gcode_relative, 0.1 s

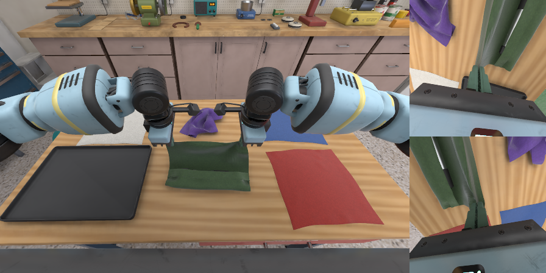R 485 -122 974, 19 -1 -98, 98 0 19, 2. L 487 109 972, 19 0 -98, -98 1 -19, 2. Base. Head 0 49. Camera 169 0 1357, 66 0 -75, 0 -100 0

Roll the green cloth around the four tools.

T1 G91 G1 X-10.8 Y-0.4 Z3.6 A0.1 B-1.0 C0.0 S0.0
T2 G91 G1 X-10.9 Y0.0 Z3.8 A0.0 B-0.8 C0.0 S0.0
